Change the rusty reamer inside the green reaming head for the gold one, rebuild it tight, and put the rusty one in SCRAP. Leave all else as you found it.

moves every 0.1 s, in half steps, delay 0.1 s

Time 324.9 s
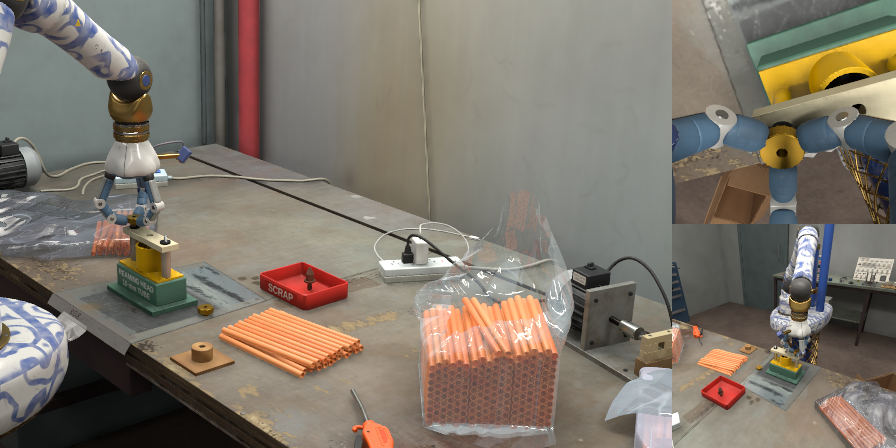C519 R420648691499600500488500401020t500481631i514509632m484509632e386546630

R500500500500500500500i494496496m507494495
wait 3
R502498501500496500500t500504498i495497497m505496496
R504498502500490500500t500501499i499499499m502499499
R504498502500476500500t500499500i501500500m499500500
R502500501500458500500t500498500i501500500m499500500
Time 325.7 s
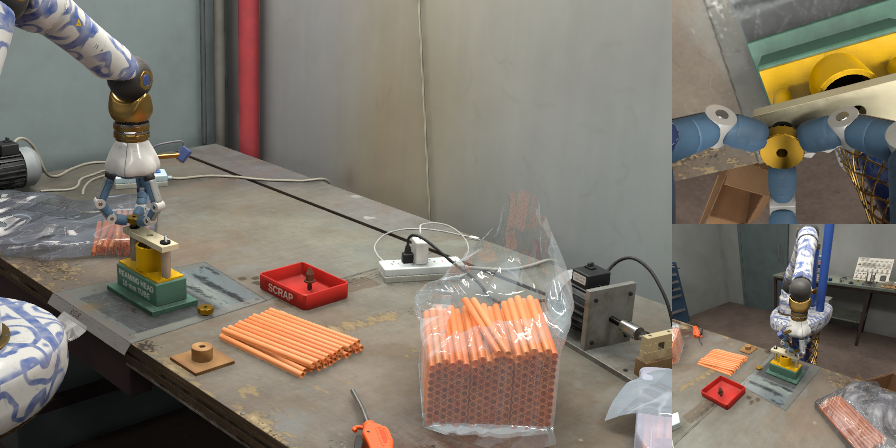C519 R420648691499600500492500400020t500481631i515509632m483509632e386546629

R500500500500426500500t500498500i502500500m499501500
R500500500500398500500t500497500i502501500m499501500
R500500500500386500500i503501500m499502500
R500500500499384502500t500498500
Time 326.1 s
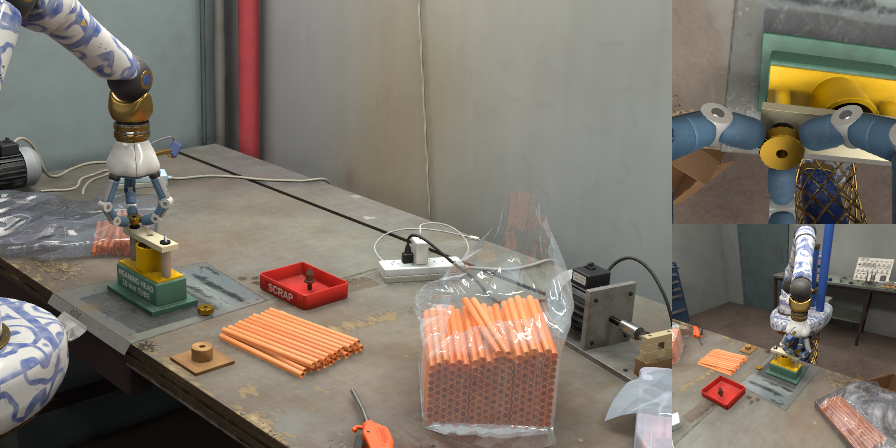C519 R420648691500600500540500409025t500478632i517510632m481509633e390545628

R500500500499384502500t500499500i502501500m499501500
R500498500501382503500i502501500m499501500
R501498498502382501500t500500501
R501500498502384501500
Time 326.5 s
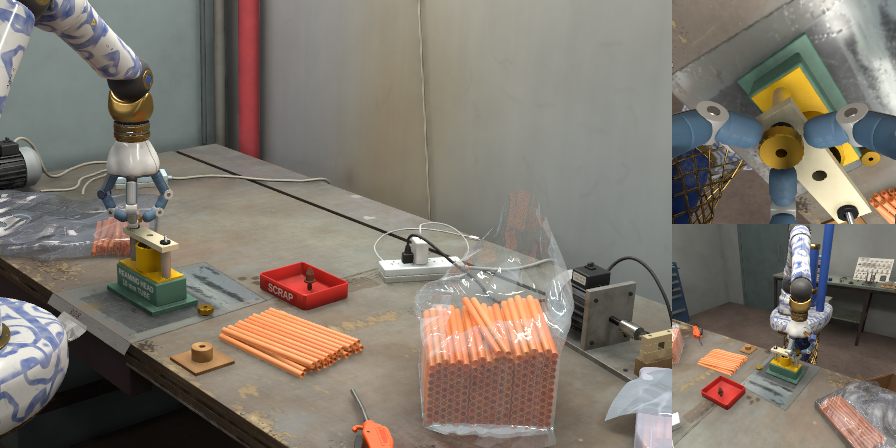C519 R420648691500600500595500470029t500477632i519511632m480511633e395545626

R500500500500384500500
R500500500499384502500
R500500500499382502500
R500500500500382500500
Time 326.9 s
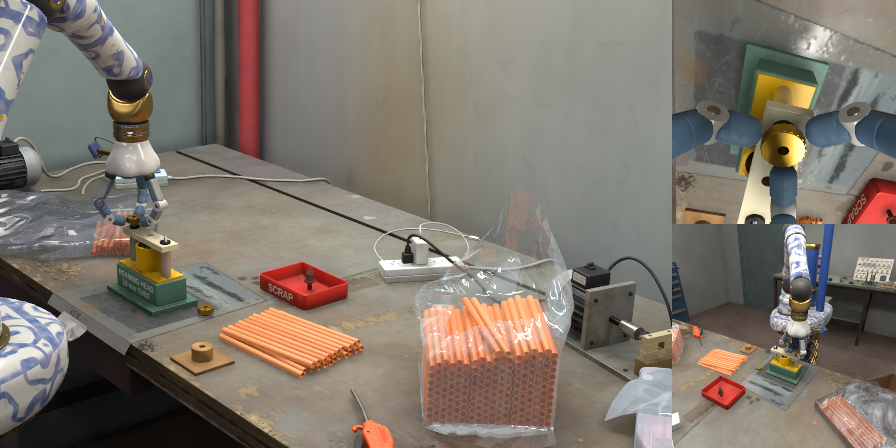C519 R420648691500600500586500551030t500477632i520512633m480511633e401544624

R500500500500382500500
R500500500500384500500
R500500500501384503500
R500498500501384503500
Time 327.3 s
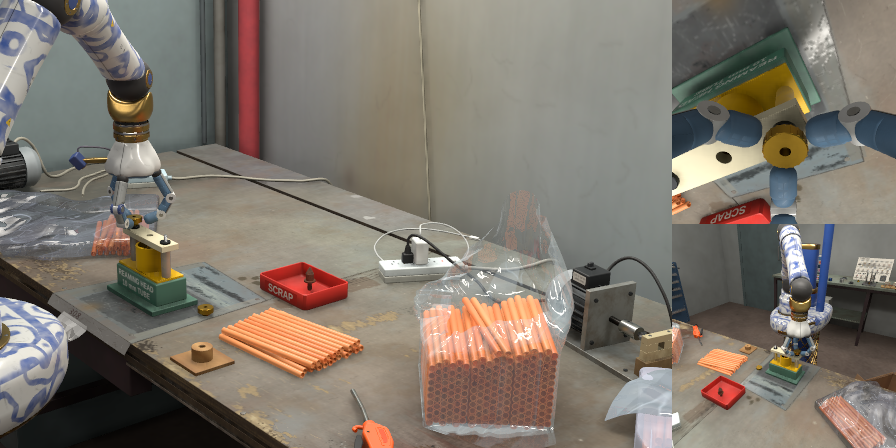C519 R420648691501600500517500598030t500477632i520512633m480511633e406545622

R500498500500382500500
R500500500500382500500
R498500499500384500500
R500498500502384501500
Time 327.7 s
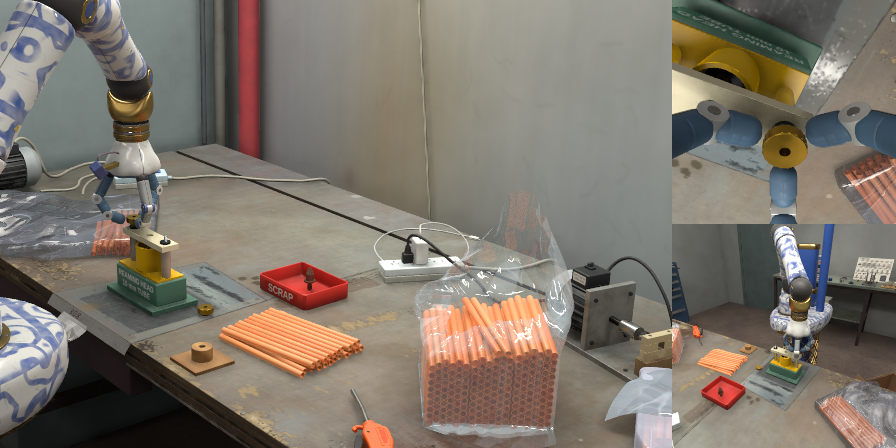C519 R420648691500600500437500578030t500477632i520512633m480511633e412547621

R498500499500382500500
R500500500500382500500
R500500500502384501500
R500500500502384501500
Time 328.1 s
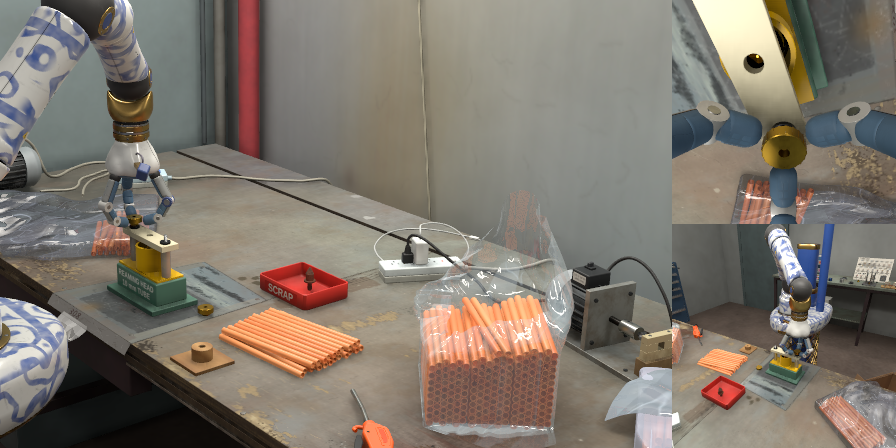C519 R420648691500600500400500504030t500477632i520512633m480511633e418549619

R500498500500384500500
R500500500500386500500
R500500500500406500500
R500500500500434500500
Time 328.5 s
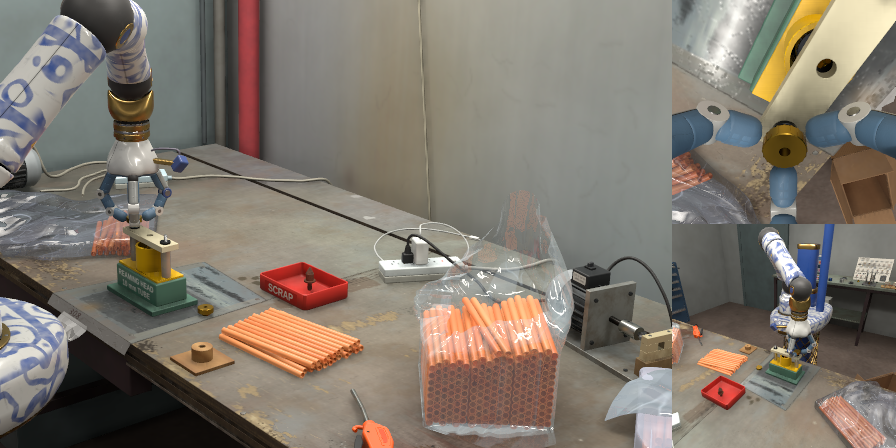C519 R420648691500600500430500428030t500477632i520512633m480511633e425552617

R498500499500464500500
hold
R500498500
hold
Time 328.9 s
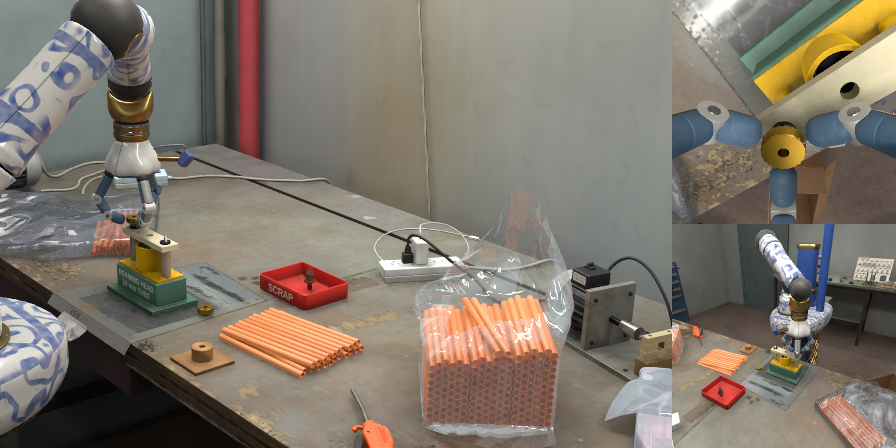C519 R420648691500600500457500410030t500477632i520512633m480511633e427554617

Rt500503500i498499500m503499500
R500500500500502500500t500505500i496498500m505498500
R500500500500504500500t500505500
R500500500500512500500t500504500i496498500m504497500
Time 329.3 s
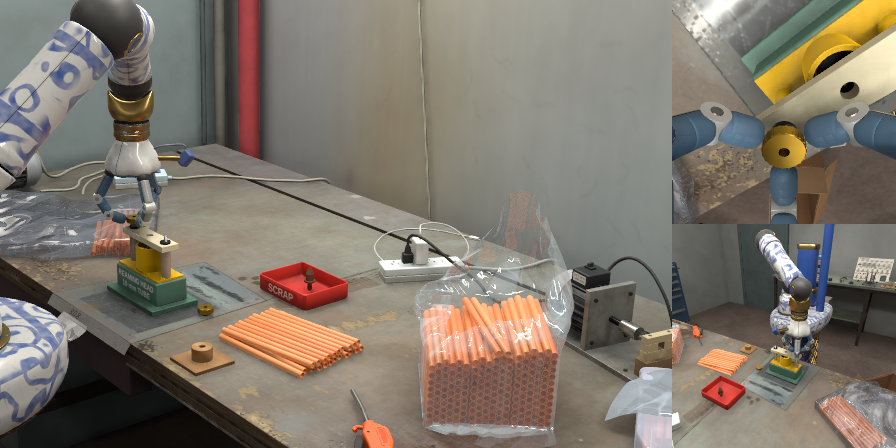C519 R420648691500600500456500410026t500479632i519511633m482511633e427554617

R500500500500524500500t500498500i496497500m500500499
R500500500500546500500t500500499i498499499m502498498
R500500500500570500500t500503498i495498497m505496497e488492501
R498500499500596500500t500505497i493497495m508495495
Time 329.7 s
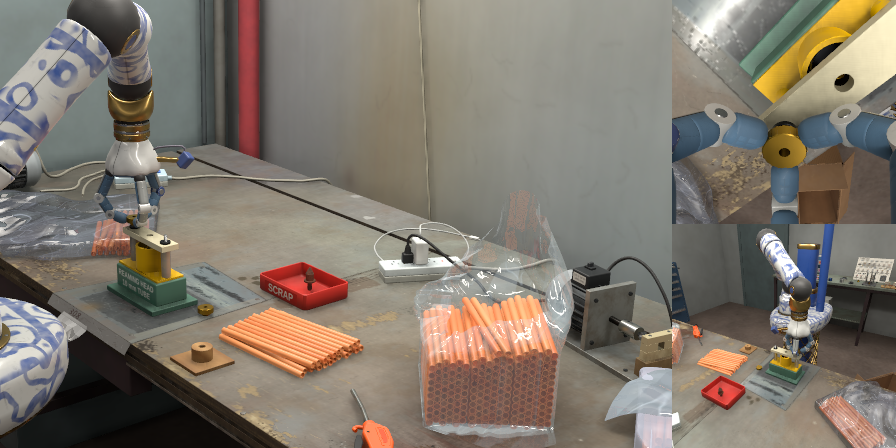C519 R420648691500600500440500420022t500480633i516508633m483510633e426553617

R500500500500614500500t500505497i492497495m508495495
R500500500500620500500i492496495m509495495
R500498500498622499500i491497495m509494495
R500498500498622499500
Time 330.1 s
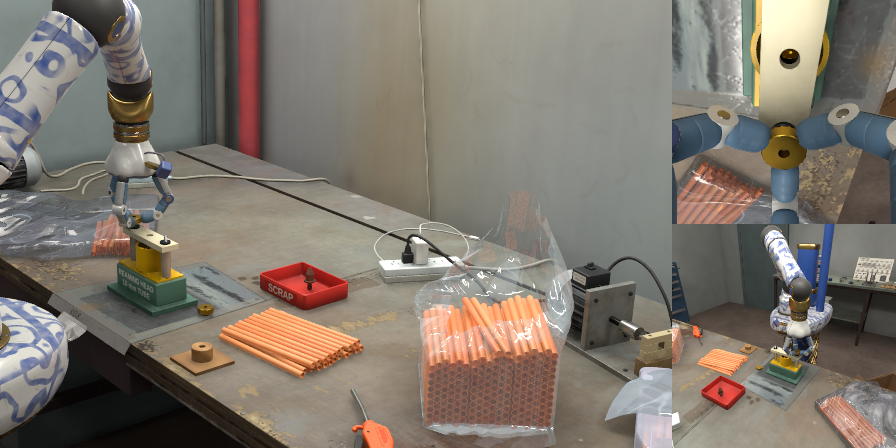C519 R420649691500600501401500484019t500482631i516508632m485510632e421550618

R502500501500622500500
R502500501500622500500
R502500501498622499500
R502500501498622499500
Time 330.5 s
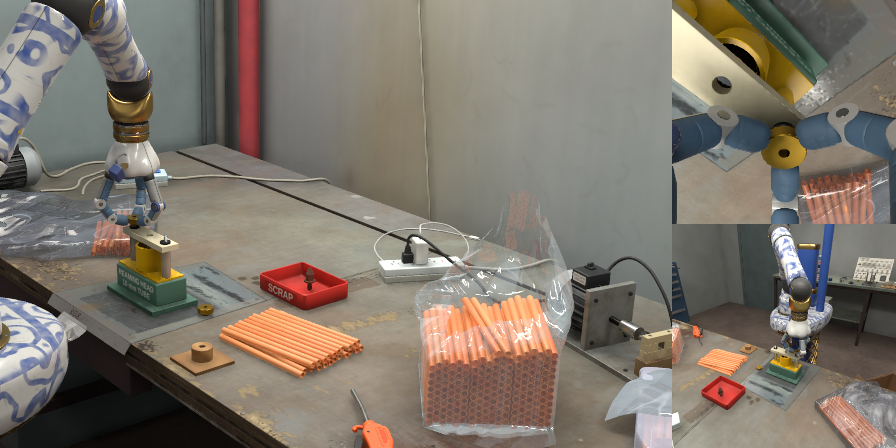C519 R420648691500600500425500567019t500482631i516507632m485509632e413547620

R503500499500622500500
R503500499500622500500
R503500499498622499500
R503500499498624499500
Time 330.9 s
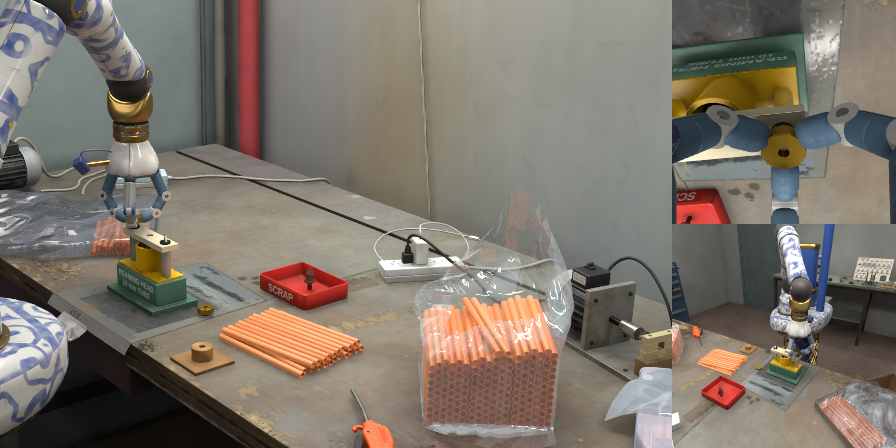C519 R420648691500600500504500600019t500482631i516507632m485509632e407545622

R503500499500622500500
R503500499500622500500
R501500498500622500500
R501500498498622499500
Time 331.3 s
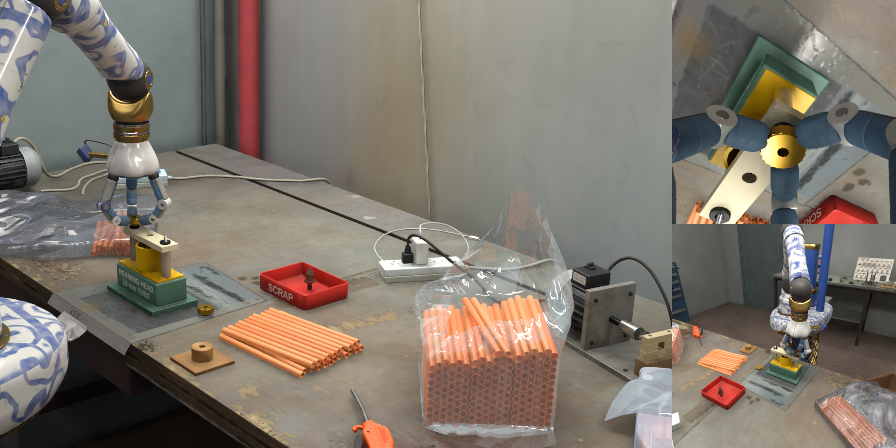C519 R420648691500600500580500560019t500481632i516507632m485509632e401545624

R501500498498622499500
R503500499501622498500t500505497i491499495m508495494
R501500498501622498500
R501500498500622500500
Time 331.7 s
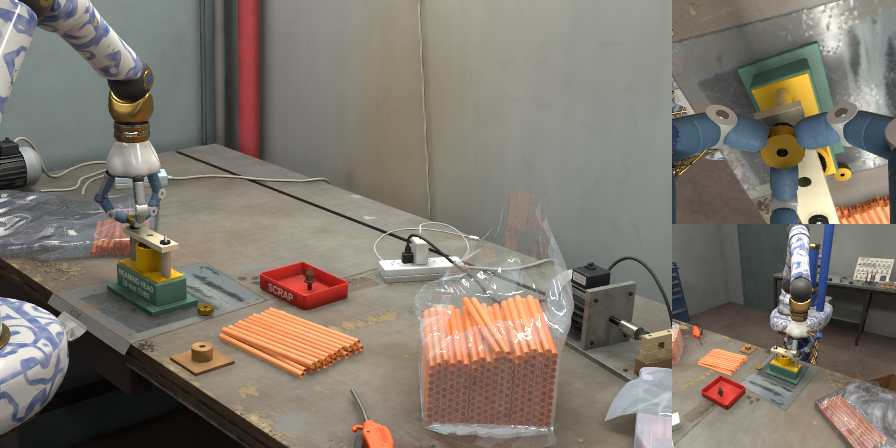C519 R420649691500600500597500475019t500481632i516507632m485509632e395545626

R501500498500624500500
R501498498498622499500
R503498499498618499500
R502498501501596498500e484502506
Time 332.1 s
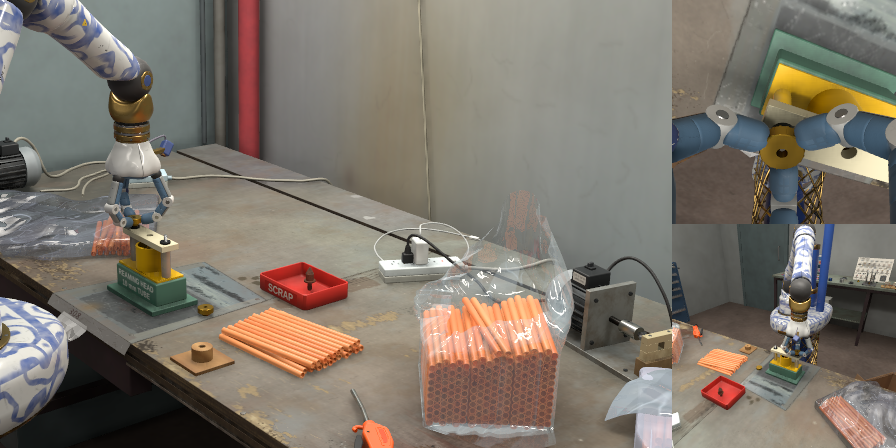C519 R420649691500600500542500409019t500481631i516507631m485509632e389545629

R500498500501568498500
R501498498500538500500
hold
Rt500504498i494500497m508495495
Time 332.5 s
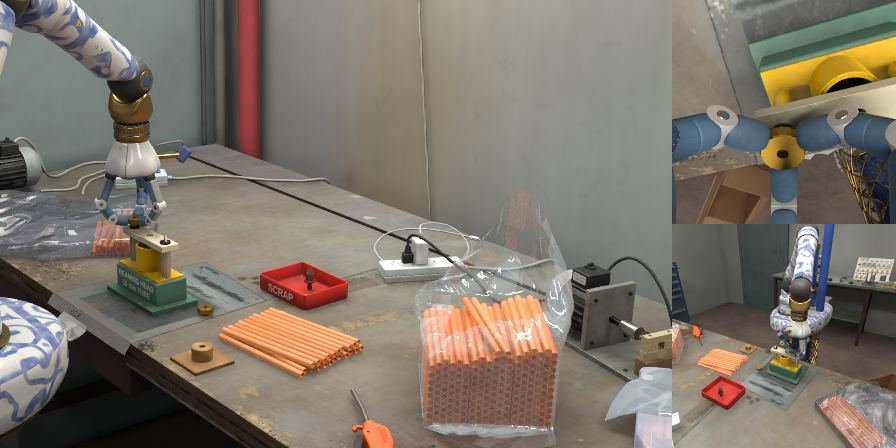C519 R420649691500600500490500400019t500482631i515508631m484509632e386546630

Ri493499497m509495494
Ri494499497m507496495
R502500501500498500500t500501499i498499499m503499499
R502500501500494500500t500499500i500500499m500501500
R500498500500478500500i501500500m499500500
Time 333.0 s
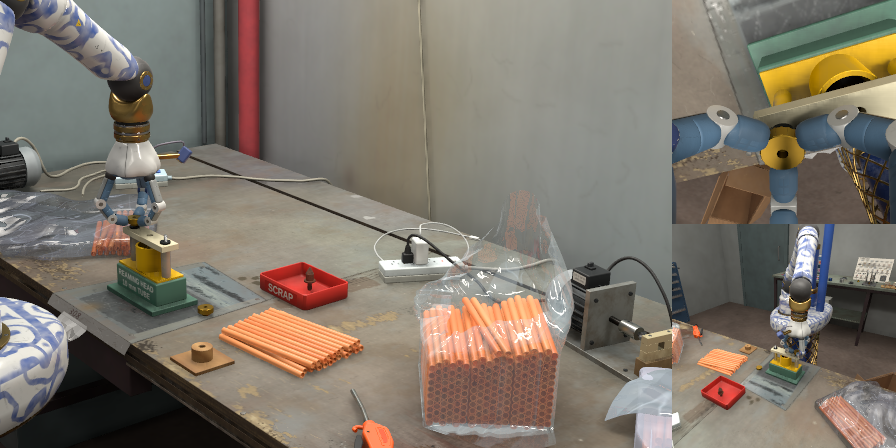C519 R420649691500600500490500401020t500482631i515508632m484509632e386546630

R500500500500456500500t500498500i502501500m499501500
R501500498500426500500t500497500i502501500m499501500
R501500498500400500500t500497500i503501500m498502500
R500500500499386502500t500497500m499502499
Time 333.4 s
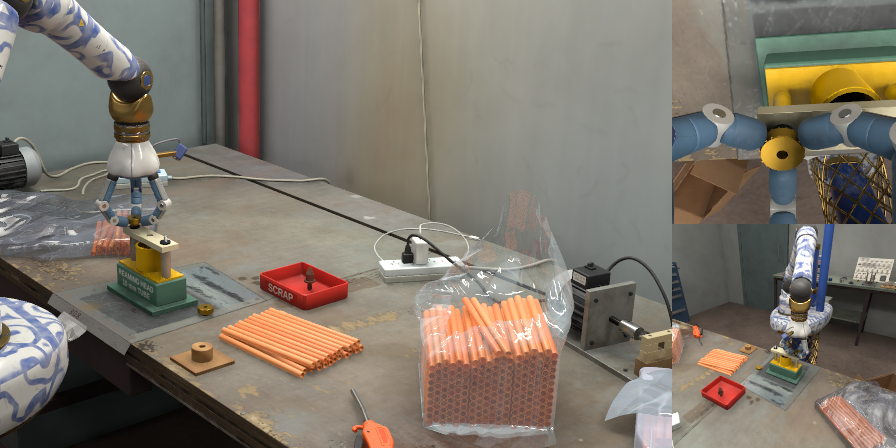C519 R420649691500600500521500402025t500479632i517509632m481510633e388545629

R499498502501382503500t500499500i502502500
R500498500501382503500
R501500498502382501500t500500501
R500500500500384500500i501501501m499500501
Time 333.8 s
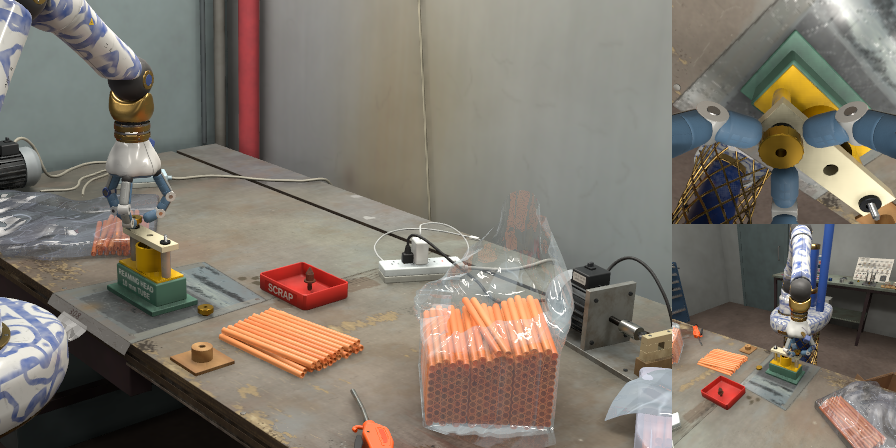C519 R420648691500600500587500450029t500477632i519510632m480512632e394545627

R500500500500384500500
R500500500499384502500
R500500500499382502500
R500500500502382501500
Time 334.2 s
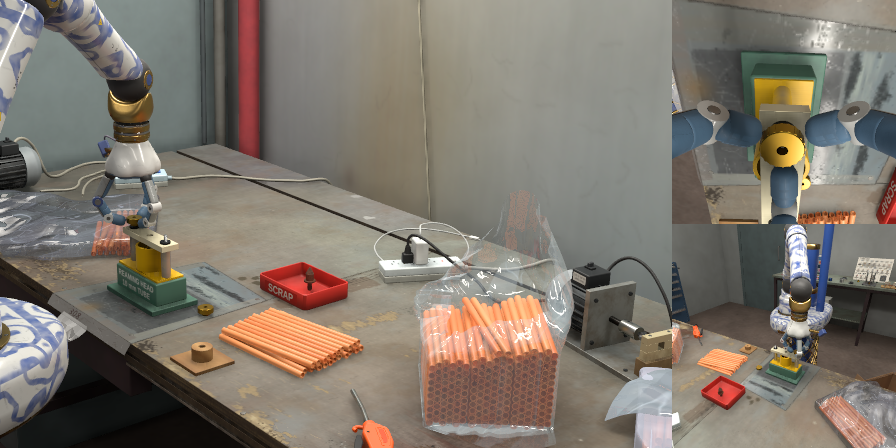C519 R420649691500600500595500532030t500477633i520511633m480512633e399544625

R498500499502382501500
R500498500500384500500
R500500500500384500500
R500500500499384502500
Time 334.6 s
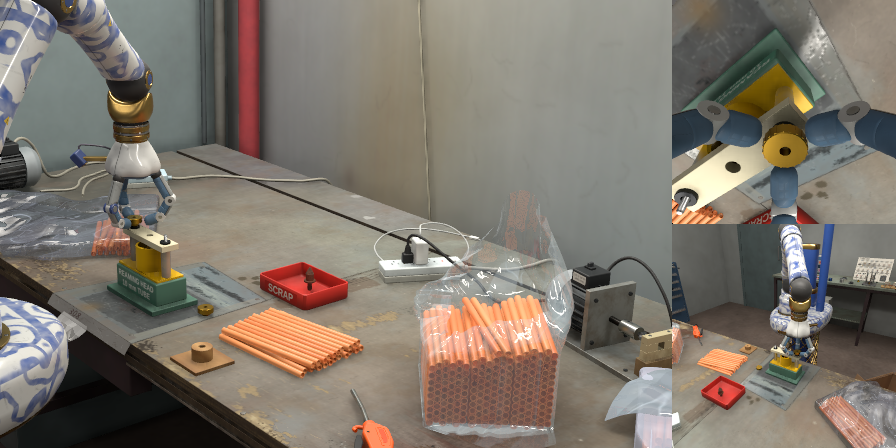C519 R420649691500600500538500593030t500477633i520511633m480512633e405545623

R500498500499384502500
R500498500500384500500
R500500500502382501500
R500500500502382501500
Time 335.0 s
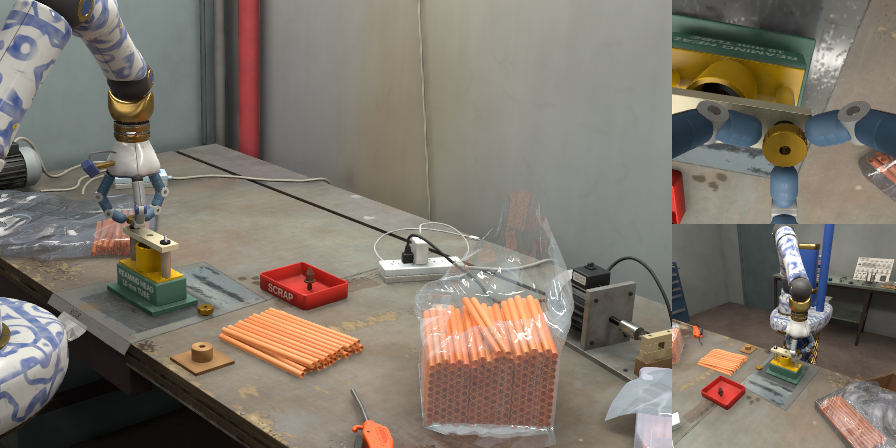C519 R420648691500600500456500590030t500477633i520511633m480512633e411546621

R500500500500384500500
R498500499500384500500
R498500499500384500500
R500498500502382501500
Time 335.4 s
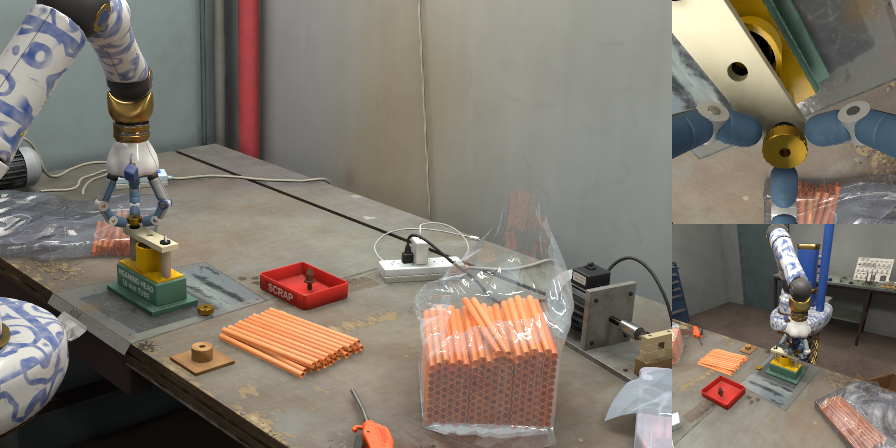C519 R420649691500600500403500526030t500477633i520511633m480512633e417548619

R500500500502382501500
R500500500500384500500
R500500500500388500500
R500498500500408500500
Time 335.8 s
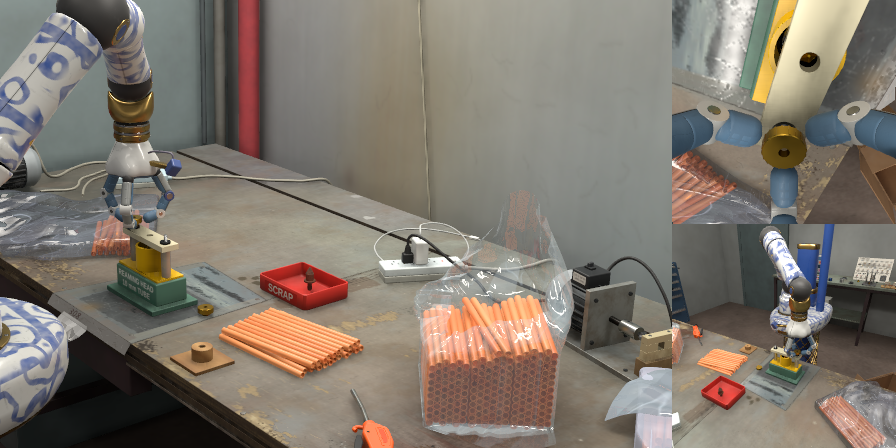C519 R420649691500600500417500444030t500477633i520511633m480512633e424551618

R500500500502432501500
R498500499500462500500
hold
hold
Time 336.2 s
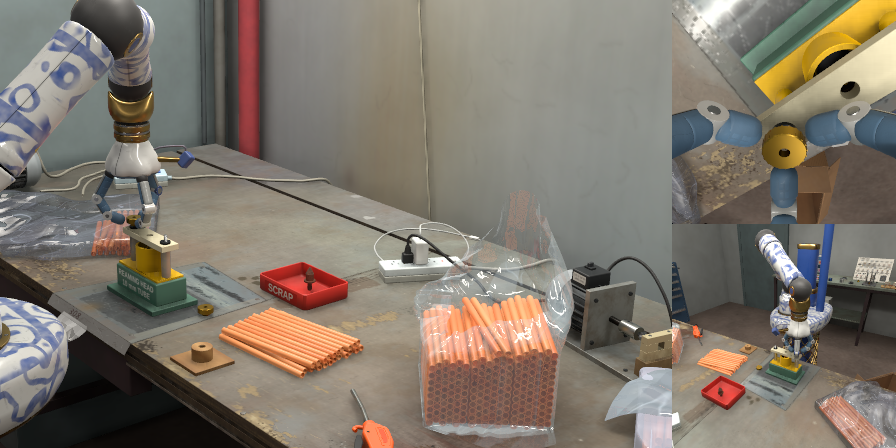C519 R420649691500600500456500410030t500477633i520511633m480512633e428554617

hold
R500500500500502500500t500503500i497499500m503498500
R500500500500504500500t500505500i495498500m505497500
R500500500500512500500t500505500
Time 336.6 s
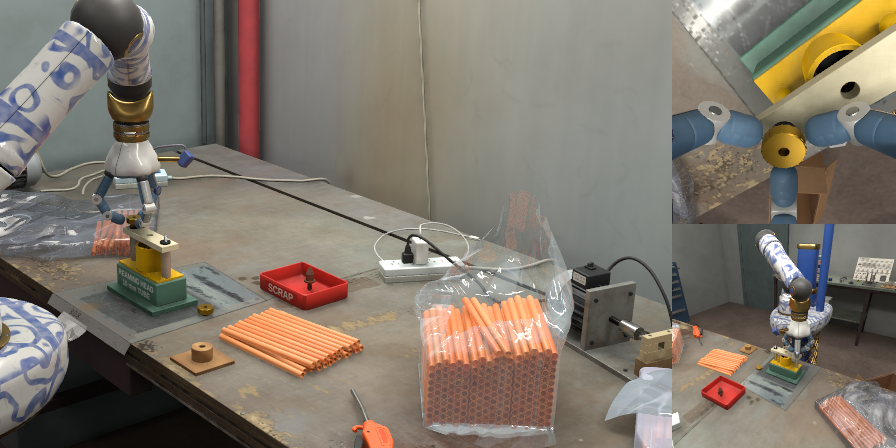C519 R420649691500600500456500410028t500478633i519511633m481511633e427554617

R500498500500524500500t500504500i495497500m505497500
R500500500500548500500t500499500i499499499m501499499e494496499
R501500498500572500500t500501498i496498497m504497497
R501500498500594500500t500504497i492497495m507496495
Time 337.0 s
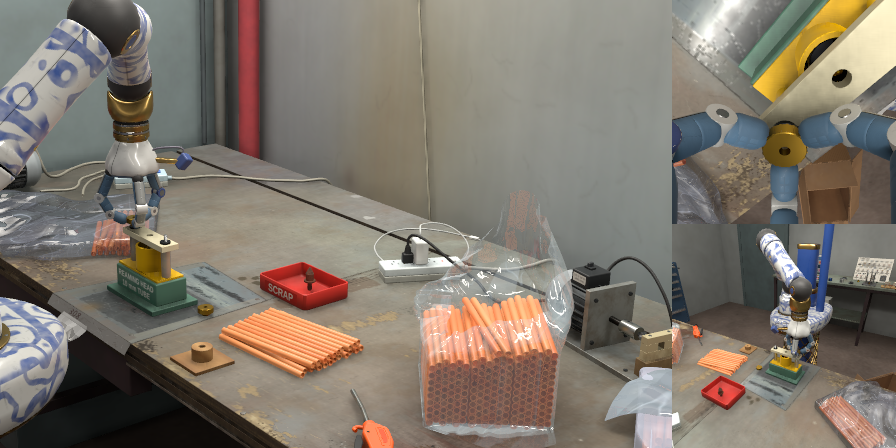C519 R420649691500600500434500424022t500481633i517509633m484510633e426553617

R500500500500612500500t500506496i491496494m509494493
R500498500500620500500m509494494
R502498501498622499500
R500498500498624499500
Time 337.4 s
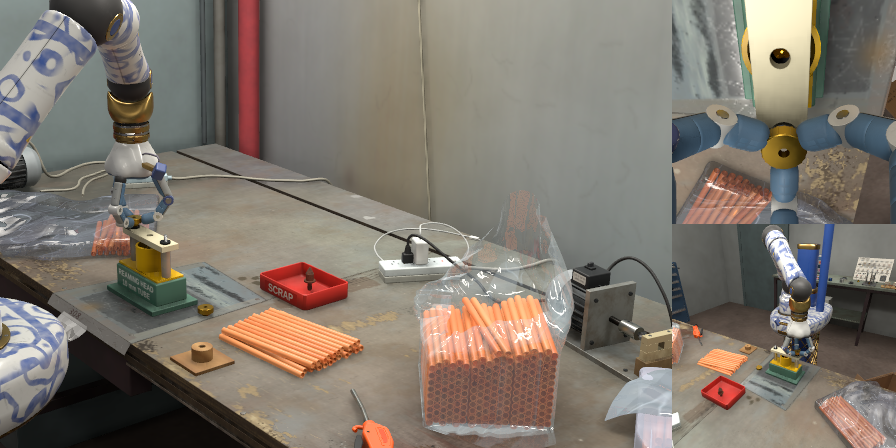C519 R420649691500600500400500495020t500481632i515508632m485509632e420550618

R500498500500624500500m508494495
R503498499500622500500
R503498499498622499500
R500498500498622499500
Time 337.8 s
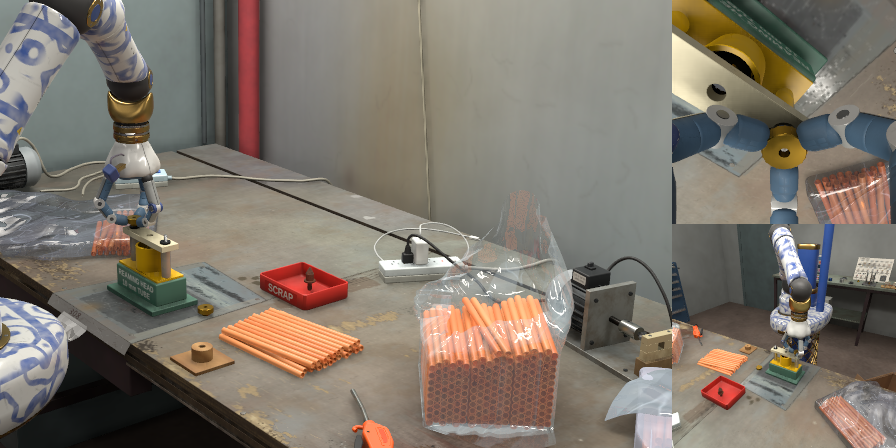C519 R420649691500600500433500575020t500482632i516508632m485509632e413547620

R501498498500622500500
R501498498500622500500
R501498498498622499500
R503498499498622499500
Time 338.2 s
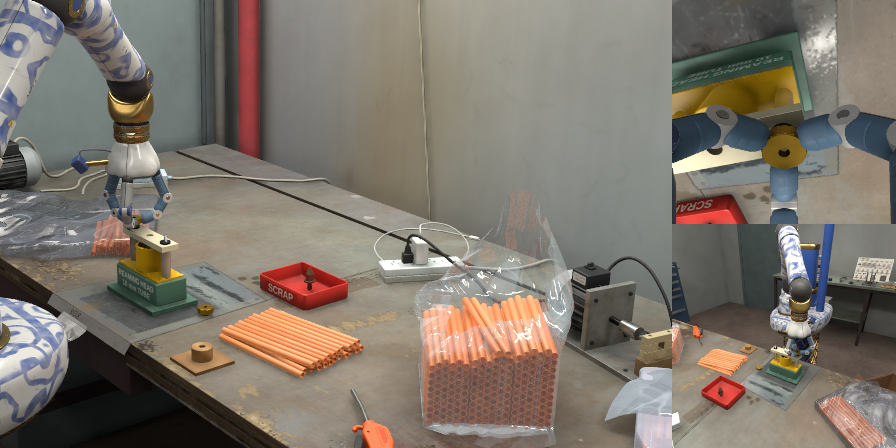C519 R420649691500600500516500599020t500481632i516508632m485509632e407545622

R503498499501622498500
R501498498501622498500
R500500500500622500500
R500500500500622500500
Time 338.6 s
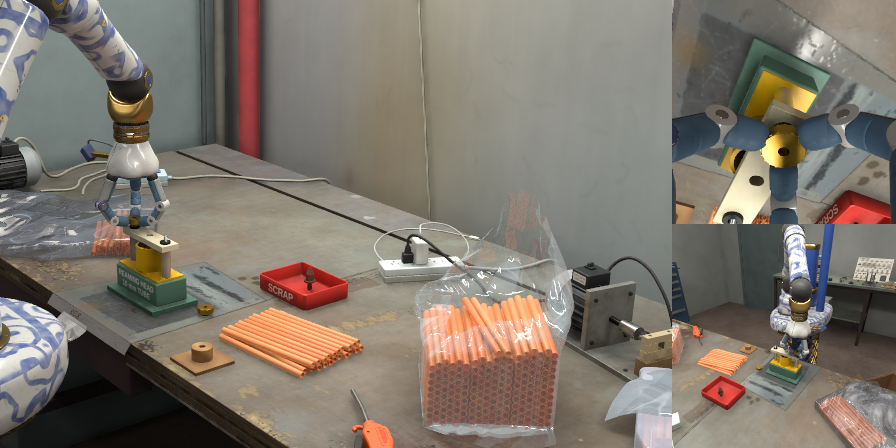C519 R420649691500600500587500550020t500481632i516508632m485508632e401545624

R501498498500622500500
R503498499498622499500
R502498501498622499500
R502498501501622498500
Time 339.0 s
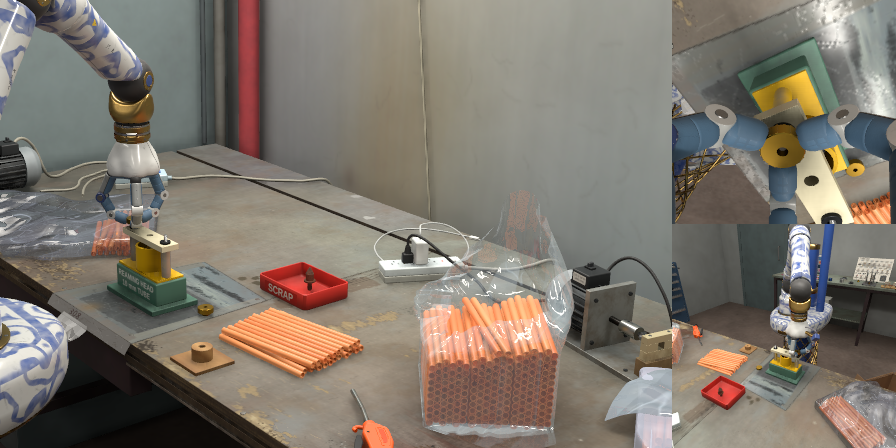C519 R420649691499600499593500464020t500481632i515508632m485508632e395545627

R500498500501622498500
R502498501501622498500
R502498501500618500500e479504508
R503498499500596500500
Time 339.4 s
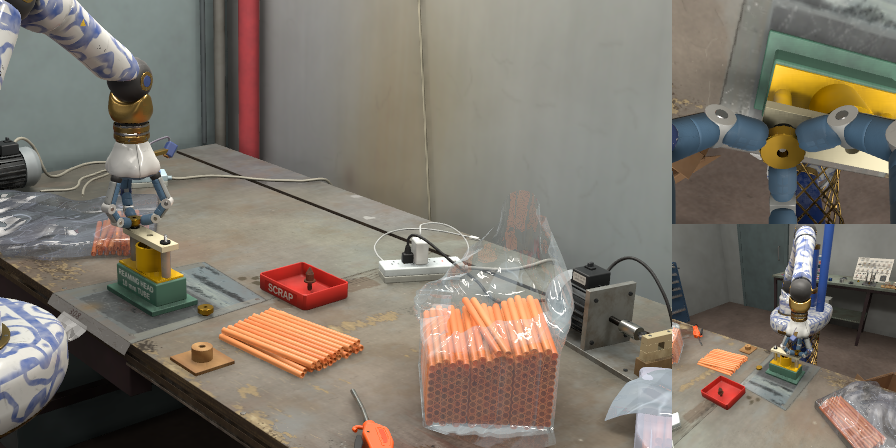C519 R420649691500600500532500405020t500481632i515508631m484508632e389545629

R503498499498570499500
R502498501498538499500
hold
hold
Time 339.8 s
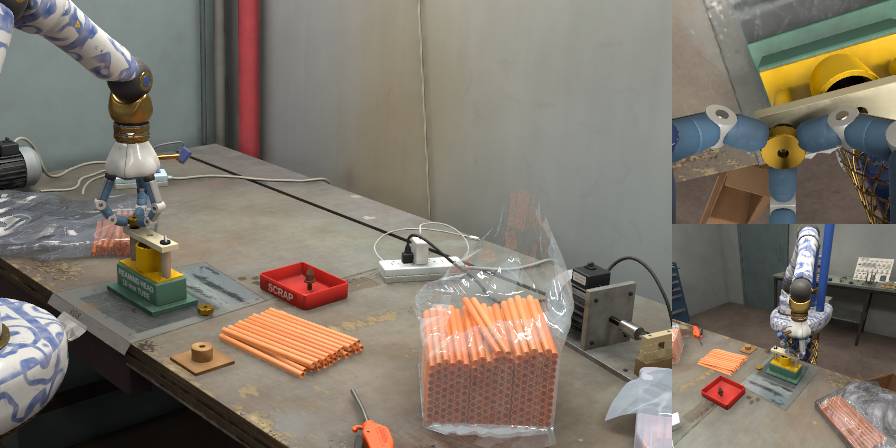C519 R420649691500600500489500401020t500481632i515508632m484508633e386546630

R500500500500500500500i493497496m508494494
hold
hold
hold
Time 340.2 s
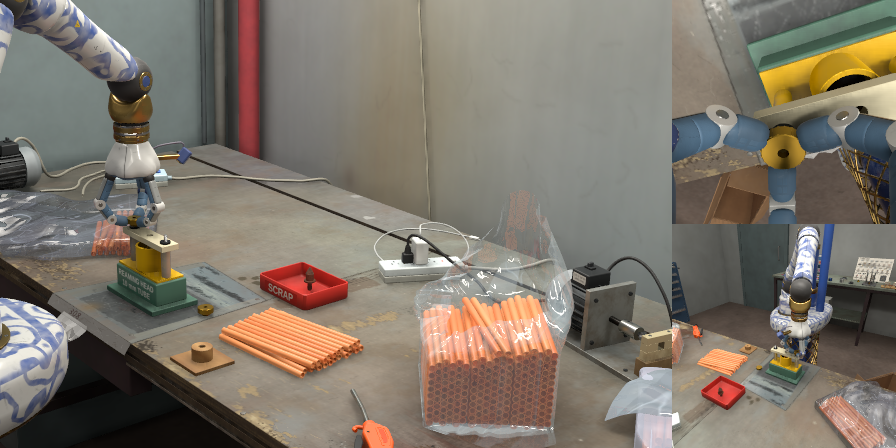C519 R420649691500600500488500401020t500481632i515509632m484508632e386546630

R500500500500500500500
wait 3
Ri494496496m508496495
R502498501500496500500t500502499i497498499m504498498
R503498499500490500500t500499500i499500500m500499500
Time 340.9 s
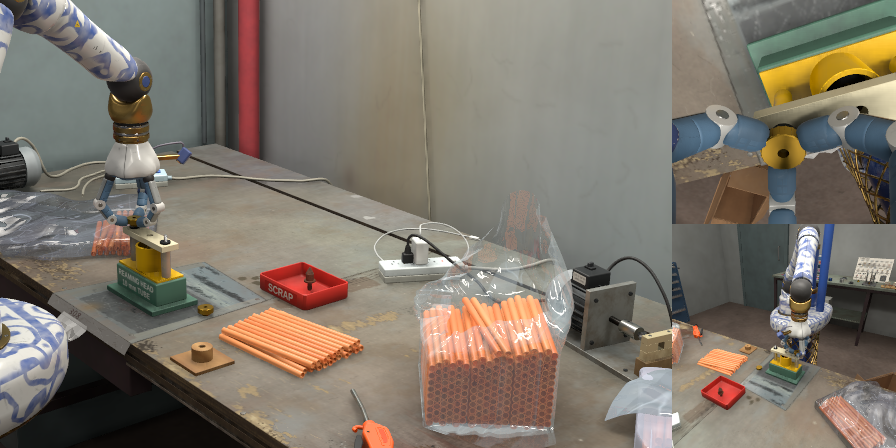C519 R420649691500600500488500401020t500481632i515509632m484508632e386546630

R503498499500476500500i501500500m499500500
R503500499500456500500t500498500i502501500m499501500
R502500501500426500500t500498499m499502499
R500500500500400500500t500497500i503501500m499502499
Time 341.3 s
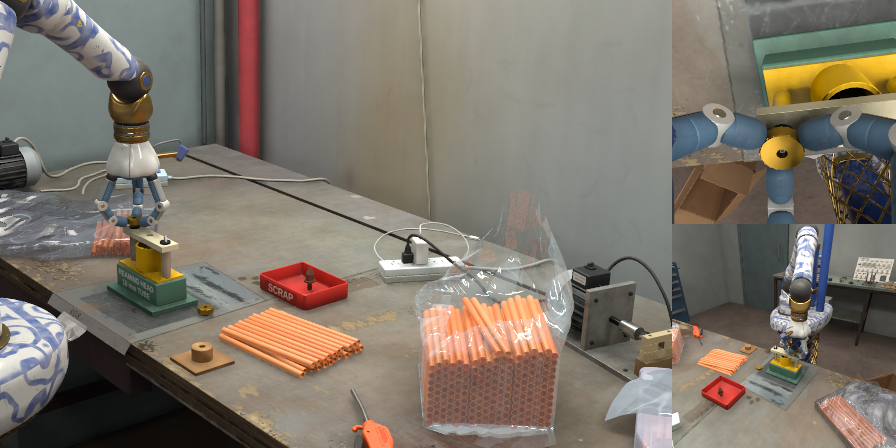C519 R420649691500600500513500401024t500479632i516510632m481509633e387546629

R500498500499386502500t500498500
R500498500499382502500i503501500m499501500
R500500500501382503500i502501500m499501500
R498500499502384501500t500500501m499501500
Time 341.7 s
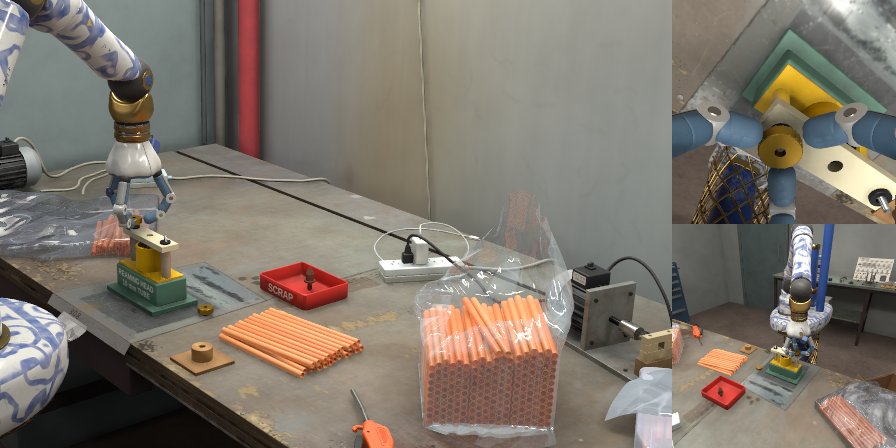C519 R420649691500600500581500442028t500477632i519511632m480510632e392545628

R498500499502384501500i501501500m500501500
R500500500500382500500
R500500500499382502500
R500500500499384502500
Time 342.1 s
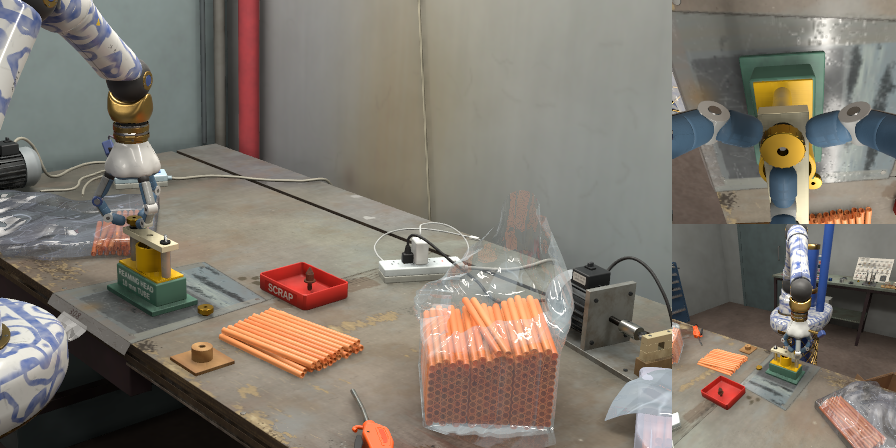C519 R420649691500600500597499523030t500477633i520512632m480511632e397544625

R500500500500384500500
R500500500500384500500
R500498500499384502500
R500498500499382502500
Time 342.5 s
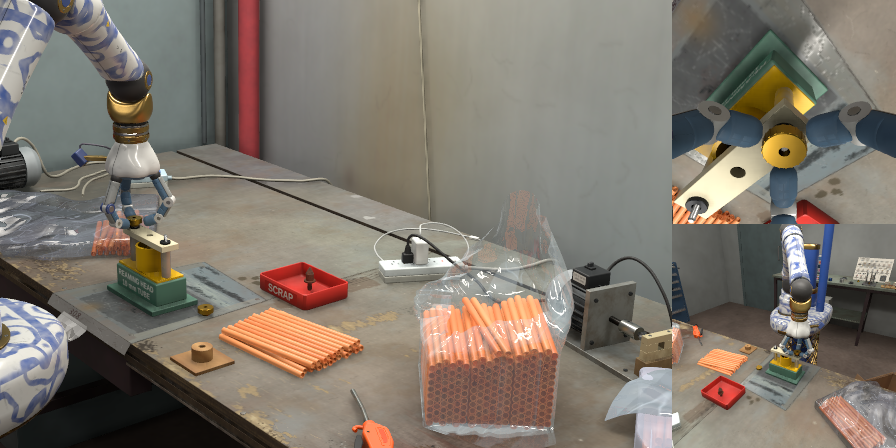C519 R420649691501600500548500588030t500477633i520512632m480511632e403545624

R500500500502382501500
R500500500502384501500
R500500500500384500500
R500500500500382500500
